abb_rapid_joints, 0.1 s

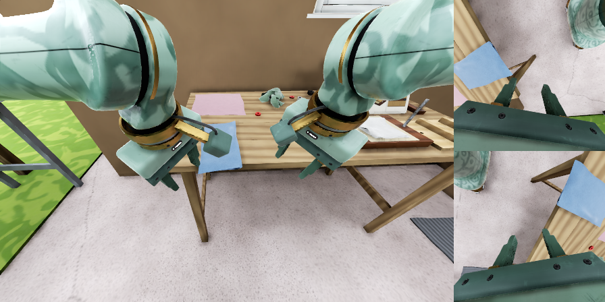R joints 151 43 -108 128 134 -93 -19, 463 -154 133, 26 3 -97, 77 59 22, 52. L joints 131 29 -85 124 137 -112 5, 447 71 132, 25 -3 -97, -77 60 -22, 52. Torso joints 145. Base. Head -3 41. Camera 246 -4 361, 75 -4 -66, -5 -100 0
T_ROB_R: MoveAbsJ [151.3,43.5,-108.0,128.3,134.4,-92.6,-18.7], vmax, fine, tool0;
T_ROB_R: g_MoveTo 52.3;
T_ROB_L: MoveAbsJ [131.5,28.7,-84.9,123.8,137.3,-111.7,5.0], vmax, fine, tool0;
T_ROB_L: g_MoveTo 52.3;
Set_torso [144.6];
Set_base [0.0,0.0,0.0];
Set_head [-2.9,41.3];

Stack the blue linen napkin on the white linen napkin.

T_ROB_R: MoveAbsJ [150.2,43.3,-107.8,132.1,124.8,-87.2,-10.4], vmax, fine, tool0;
T_ROB_R: g_MoveTo 53.8;
T_ROB_L: MoveAbsJ [129.9,30.8,-84.9,128.5,128.1,-108.7,10.8], vmax, fine, tool0;
T_ROB_L: g_MoveTo 53.0;
Set_base [0.1,0.1,0.0];
